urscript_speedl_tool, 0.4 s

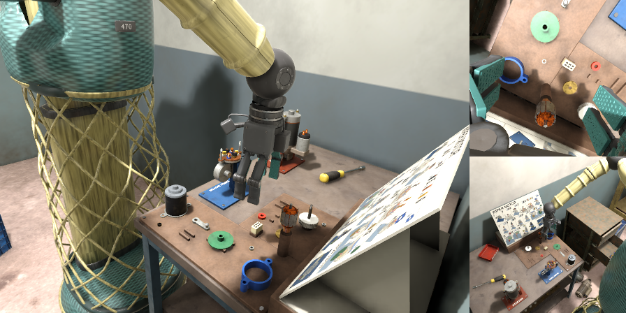R 68 321 530, 0 100 1, 45 -1 89, 102. Base. Camera 490, 3 43 90, 100 -6 0

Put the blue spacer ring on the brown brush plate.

speedl(in_tool([-0.103, -0.159, 0.096, 0.01, 0.00, 0.58]), a=5)
rq_move(22)
set_base([0.000, 0.000, 0.000])
